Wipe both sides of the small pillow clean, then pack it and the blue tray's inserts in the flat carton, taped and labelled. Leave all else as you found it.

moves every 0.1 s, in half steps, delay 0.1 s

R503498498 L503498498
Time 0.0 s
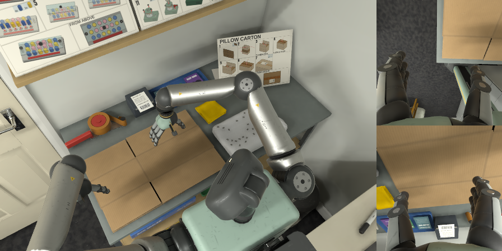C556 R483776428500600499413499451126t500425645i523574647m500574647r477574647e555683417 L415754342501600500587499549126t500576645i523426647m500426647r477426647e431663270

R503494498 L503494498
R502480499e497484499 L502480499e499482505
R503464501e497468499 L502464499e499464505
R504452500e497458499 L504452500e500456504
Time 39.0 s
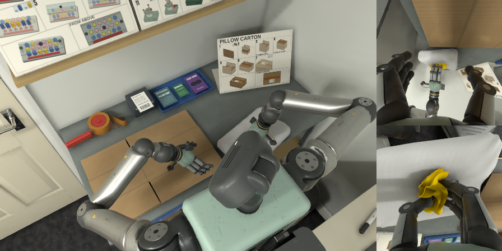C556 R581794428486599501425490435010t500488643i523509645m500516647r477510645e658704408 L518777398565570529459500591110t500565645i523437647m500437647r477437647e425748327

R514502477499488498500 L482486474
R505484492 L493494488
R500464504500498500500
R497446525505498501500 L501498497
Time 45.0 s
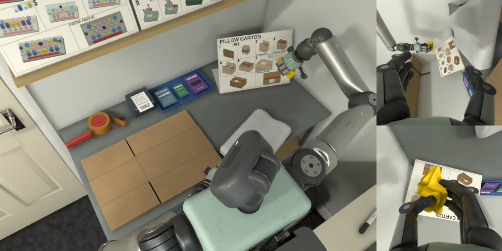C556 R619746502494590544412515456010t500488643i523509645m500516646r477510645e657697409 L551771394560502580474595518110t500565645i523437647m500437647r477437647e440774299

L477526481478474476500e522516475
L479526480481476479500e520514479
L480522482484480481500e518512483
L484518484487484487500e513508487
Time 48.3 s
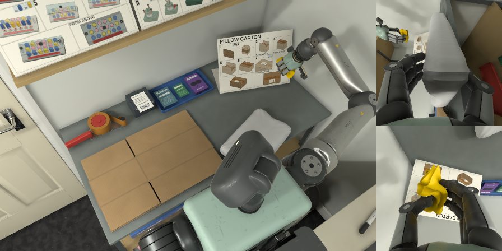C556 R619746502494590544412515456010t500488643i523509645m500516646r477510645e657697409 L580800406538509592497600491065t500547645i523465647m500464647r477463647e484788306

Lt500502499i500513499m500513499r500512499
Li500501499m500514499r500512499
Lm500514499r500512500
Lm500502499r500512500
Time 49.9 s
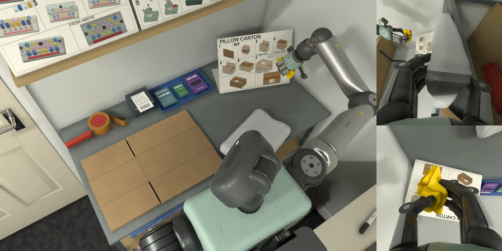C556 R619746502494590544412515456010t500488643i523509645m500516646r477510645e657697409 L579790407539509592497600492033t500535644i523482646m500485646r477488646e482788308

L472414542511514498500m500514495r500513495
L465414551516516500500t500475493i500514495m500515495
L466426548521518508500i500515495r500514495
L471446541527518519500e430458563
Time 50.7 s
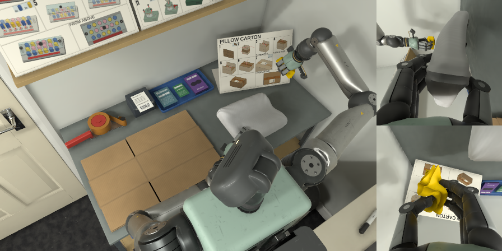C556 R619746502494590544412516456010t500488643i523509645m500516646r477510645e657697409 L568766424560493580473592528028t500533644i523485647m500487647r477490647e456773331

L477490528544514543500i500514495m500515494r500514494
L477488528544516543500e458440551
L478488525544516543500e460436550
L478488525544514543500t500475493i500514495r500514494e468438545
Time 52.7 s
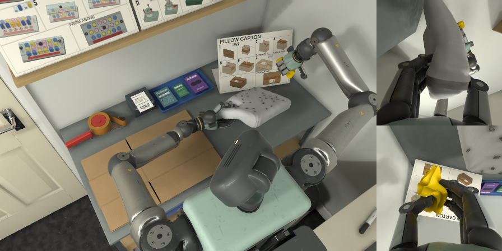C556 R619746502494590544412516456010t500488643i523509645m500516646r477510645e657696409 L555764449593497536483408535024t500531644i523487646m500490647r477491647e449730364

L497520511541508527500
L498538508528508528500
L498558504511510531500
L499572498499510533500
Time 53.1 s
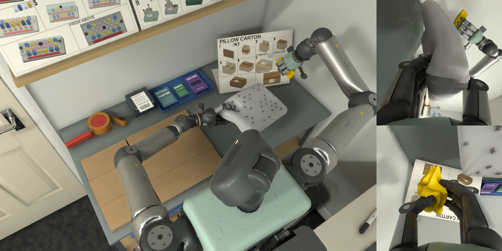C556 R619746502494590544412516456010t500488643i523509645m500516646r477510645e657697409 L555769452595506530505400505023t500531644i523488646m500490647r477491647e454726368

L501578497494508529500
L501578497493506527500
L499574498493504520500i500514495
L498564497497502511500
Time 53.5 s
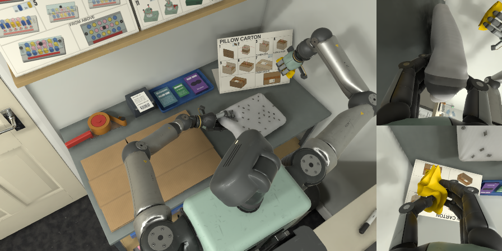C556 R619746502494590544412516456010t500488643i523509645m500516646r477510645e657697409 L555787452593529523528404507023t500530644i523488646m500490647r477491647e461724372

L500548496
L500532496m500515493
L500516496499500503500
Lr500515494
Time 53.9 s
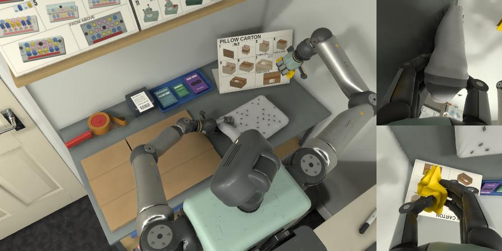C556 R619746502494590544412516456010t500488643i523509645m500516646r477510645e657696409 L555798452592533522533406507023t500530644i523488647m500490647r477491647e467731371

hold
hold
Lr500515493
Lt500481495i500508497m500508496r500508496
Lt500498500i500488501m500487501r500486501
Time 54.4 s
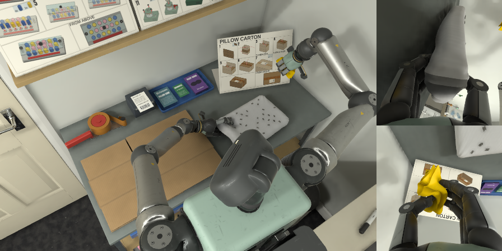C556 R619746502494590544412515456010t500488643i523509645m500516646r477510645e657697409 L555799452591534522533406508023t500530644i523488647m500489647r477491647e467731371

Lt500515501i500473500m500470500r500469500
Lt500519501i500468499m500466499r500465499
Lt500521500i500472497m500471497r500469497
Lt500512500m500480497r500482498
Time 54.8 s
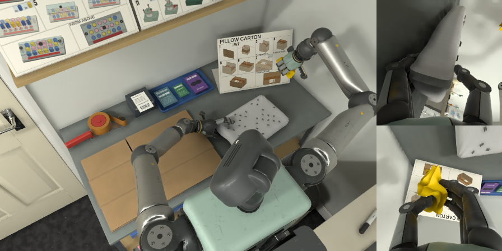C556 R619746502494590544412515456010t500488643i523509645m500516646r477510645e657697409 L555799452591534522533406508063t500542645i523462648m500462648r477462648e467731371

L495506496t500505500i500486498m500484497r500488498
Li500488498m500487497r500490498
Lt500499500m500488497
Lm500488497r500491498
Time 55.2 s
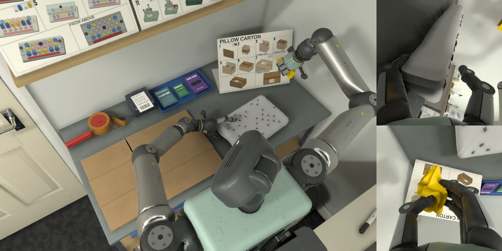C556 R619746502494590544412515456010t500488643i523509645m500516646r477510645e657696409 L556797452592534521533406507079t500550645i523453646m500454646r477454646e468730372

Li500490499m500488498r500491499
Li500490499r500490499
Li500490499m500488499
Li500490499m500488499
Lm500488499
hold
Lr500491499
L483516494
L472514491r500491499
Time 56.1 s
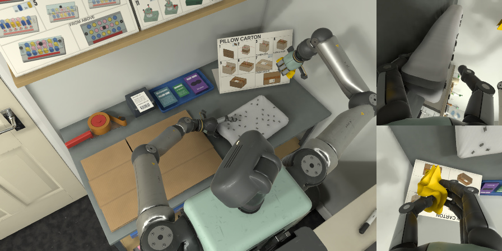C556 R619746502494590544412515456010t500488643i523509645m500516646r477510645e657696409 L556797452592534522533406507080t500550645i523452647m500452646r477452646e468730372

L456514489
L441512484m500490499r500491499
L433510482
L428508480497500499500i500492499
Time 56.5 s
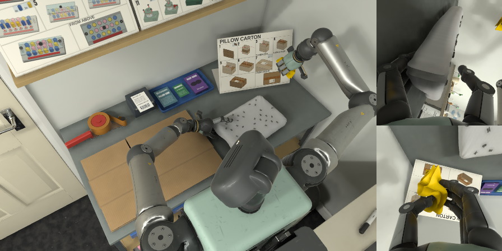C556 R619746502493590544412515456010t500488643i523509645m500516646r477510645e657696409 L549797451591534522534406507081t500549645i523451647m500451647r477452647e462728371

L434504479490496499500i500493499
L443496478480492498500t500502500i500492499m500491498r500491499
L457484479466486497500t500506500i500489499m500488498r500490499
L472472480450478495500t500509500i500485498m500486498r500490499
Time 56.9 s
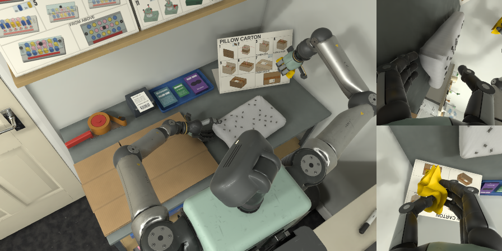C556 R619746502494590544412515455010t500488643i523509645m500516646r477510645e657697409 L535796447591536522532407519088t500550645i523448646m500444646r477444646e449723366

L482462481440474494500t500511500i500486499m500493500r500494500
L486460480436472494500t500512500i500495500m500498501r500497501
L487460482437474496500i500501501m500502501r500500501
L491466485446478495500t500505500
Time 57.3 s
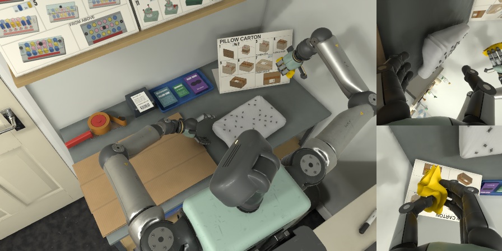C556 R619746502494590544412515455010t500488643i523509645m500516646r477510645e657697409 L532789444588542523522422558107t500559645i523433645m500435645r477436646e443716364

L493474488459482497500i500503501m500502501
L495484491474488499500m500501501
L497490495488496500500
hold
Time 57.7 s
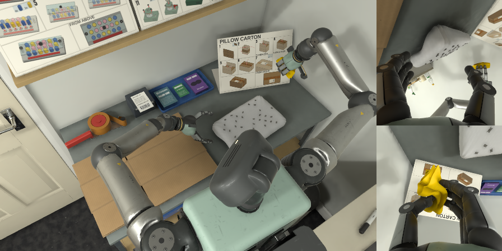C556 R619746502494590544412515456010t500488643i523509645m500516646r477510645e657697409 L530784442586547521510444582110t500564645i523437646m500437646r477437646e439711362

hold
L500500496500500500500
R494506494497500499500 L501498495497498499500
R487522489493498500500 L504498491493492500500
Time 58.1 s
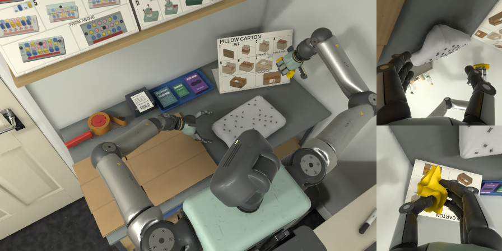C556 R619746502494590544412515455010t500488643i523509645m500516646r477510645e657697409 L530784441586547520510446584110t500565645i523437646m500437647r477437646e439711362

R471550482482494501500 L509498483485482502500
R450586471469488502500 L514498473474470504500
R438612462459484501500 L519498465465460504500
R432624459454482502500e423484562 L521498462461456505500e490496494
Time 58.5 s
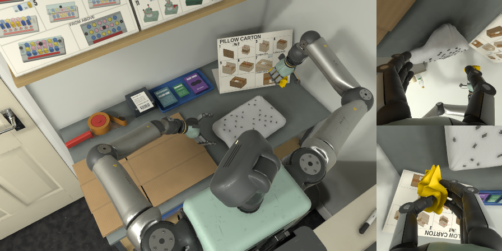C556 R611761497491596526415506448010t500488643i523509645m500516647r477510645e652697413 L533784437581552527495460592110t500565645i523437646m500437647r477437646e436710360

R438620462459486501500e417476559 L526496461458454504500e497486499
R459600473470490501500e428492547 L525498460456452505500e508482509
R480576482482494501500i500490496 L528510465461456505500
R495544491 L531534477470466504500
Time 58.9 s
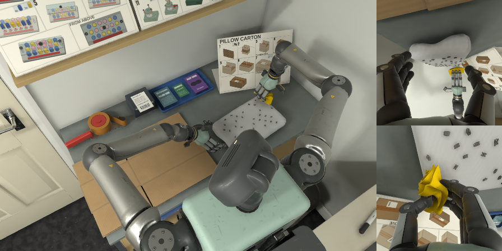C556 R599786490489599499420490440010t500489642i523509645m500517647r477510645e637695425 L537785430568565535463489592110t500565645i523437646m500437647r477437646e434707359

R500524496 L532560490479476503500
L529574506
L524568513
L513538511500500500500
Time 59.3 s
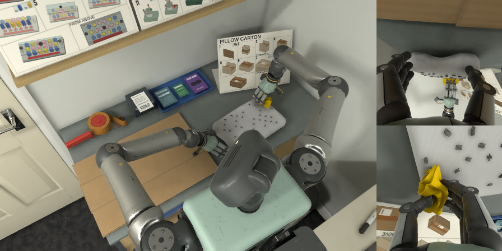C556 R599790490488599498421489440010t500489642i523510646m500517647r477510645e635698426 L544798429561571535450500587110t500565645i523437646m500437647r477437646e442714364

L507514503
hold
L502498499
hold
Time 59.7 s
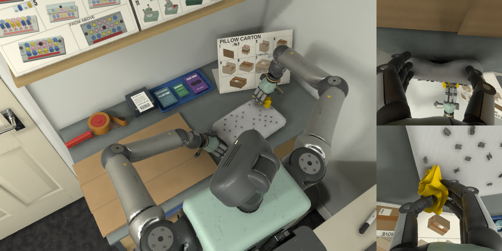C556 R599790490488599498421489440010t500489642i523510646m500517647r477510645e635698426 L546802431561571535450500587110t500565645i523437646m500437647r477437646e445718365

hold
hold
Lt500500499
R500502496
hold
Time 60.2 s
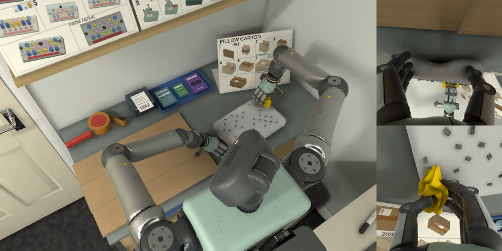C556 R599790490488599498421489440010t500489642i523510646m500517647r477510645e635698426 L546802431561571535450500587110t500565645i523437646m500437647r477437646e445718365

R495500491
R486500485
R475502478
R462502467 Lt500500501
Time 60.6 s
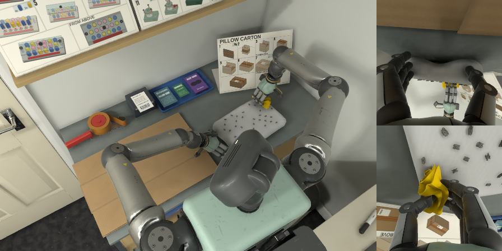C556 R598791489488599498421489440010t500489642i523510646m500517647r477510645e636698426 L546802431561571535450500587110t500565644i523437646m500437647r477437646e445718365

R449502458
R441502451
R438502451
R435502450
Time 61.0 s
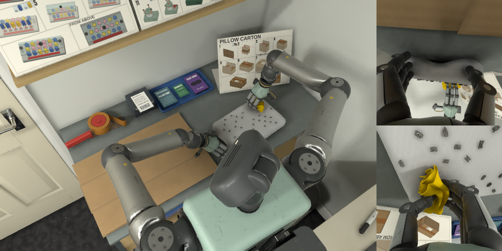C556 R588791481488599498420489440010t500489642i523510646m500517647r477510645e637698425 L546802431561571536450500586110t500565645i523437646m500437647r477437646e445718365

R436502447
R434502448
R435502450
R437504449
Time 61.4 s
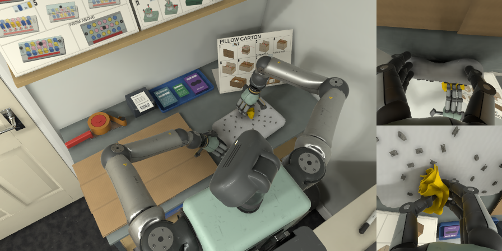C556 R575791471488599498420490440010t500489642i523510646m500517647r477510645e635699426 L546802431561571536450500586110t500565645i523437646m500437647r477437646e445718365

R436502447
R437502449
R434502448
R437502449 Lt500500499
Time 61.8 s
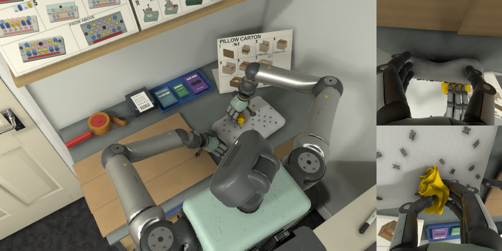C556 R562791461488599498420489440010t500489642i523510646m500517647r477510645e631700428 L546802431561571536450500586110t500565645i523437646m500437647r477437646e445718365

R437502449
R437502449
R442504453
R447506457
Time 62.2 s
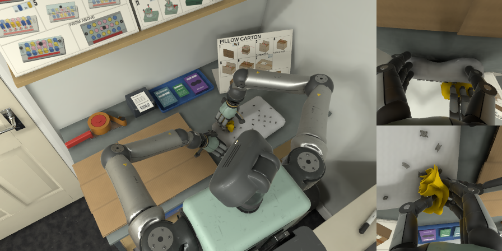C556 R549791452488599498420489440010t500489642i523510646m500517647r477510645e624700431 L546802431561571535450500586110t500564645i523437646m500437647r477437646e445718365

R458506465 Lt500501500
R471502475
R484500484
R492500491 L501498497
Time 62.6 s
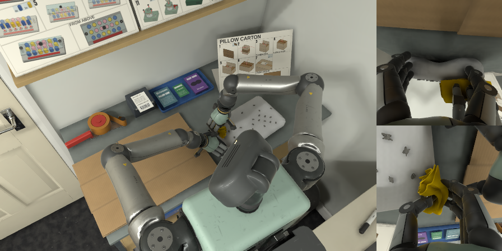C556 R540792445488599497420489440010t500489642i523510646m500517647r477510645e617702434 L546802431561571535450500586110t500565644i523437646m500437647r477437646e445718365

hold
Lt500500501
hold
R503488501
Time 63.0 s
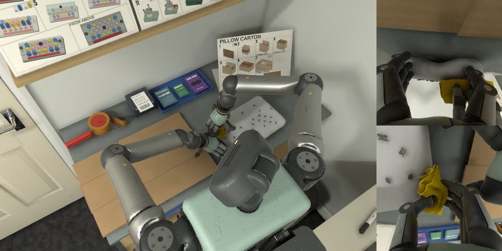C556 R539792444488599497420489440010t500489642i523510646m500516647r477510645e617702434 L545802431561571536449500586110t500565645i523437646m500437647r477437646e445718365

R513468506e507468496
R541458522e528446488
R586466542503498501500e564462474
R624480559e591492462
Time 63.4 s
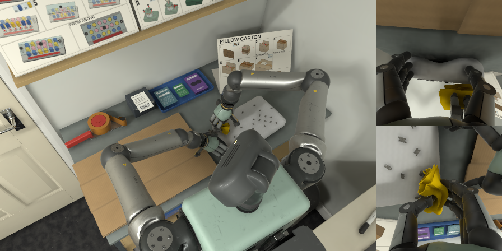C556 R549785450488599498421489440010t500489642i523510646m500517647r477510645e625694431 L546802431561571536450500586111t500565645i523437646m500437647r477437646e445718365

R646492569e594508455
R650498571e578506456
R651498573503500501500
R650496571
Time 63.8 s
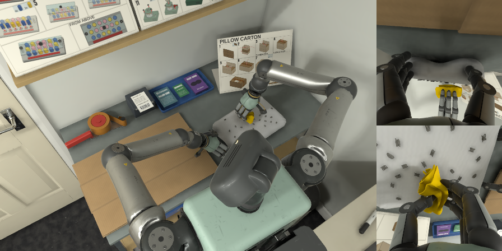C556 R577785464487599498421488440010t500489642i523510646m500517647r477510645e640695423 L546802431561571536450500587111t500565645i523437646m500437647r477437646e445718365

R649498570
R629506560502498499500
R597522545
R555530526502500499500
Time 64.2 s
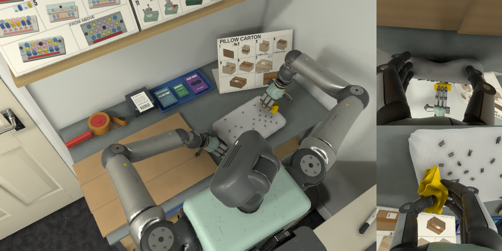C556 R608786478486599499422488439010t500489642i523510646m500517647r477510645e650698416 L546802431561571536450500587111t500565645i523437646m500437647r477437646e445718365

R520530509e491500508 Lt500500499
R502522499
hold
hold
